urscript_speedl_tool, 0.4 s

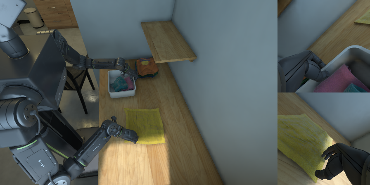R -40 826 302, 0 100 0, 100 0 1, 40, tips 13 13 105, 18 66 105, 3 65 105, -11 66 102, -23 68 92. L -25 801 756, -1 100 0, -98 -1 -18, 0, tips 13 -31 104, 17 -41 105, 4 -43 104, -10 -42 102, -23 -42 92. Base. Camera 864, 1 78 62, 100 -2 0

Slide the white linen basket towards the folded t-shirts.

speedl(in_tool([0.000, 0.000, 0.000, 0.00, 0.00, 0.00]), a=5) # right
rq_move(127) # right
set_thumb([0.000, 0.000, 0.000]) # right
set_index([0.000, 0.000, 0.000]) # right
set_middle([0.000, 0.000, 0.000]) # right
set_ring([0.000, 0.000, 0.000]) # right
set_little([0.000, 0.000, 0.000]) # right
speedl(in_tool([0.026, -0.015, -0.001, 0.00, 0.00, 0.00]), a=5) # left
rq_move(254) # left
set_thumb([0.000, 0.000, 0.000]) # left
set_index([0.000, -0.008, 0.003]) # left
set_middle([0.000, 0.000, 0.000]) # left
set_ring([0.000, 0.000, 0.000]) # left
set_little([0.000, 0.000, 0.000]) # left
set_base([0.000, 0.000, 0.000])
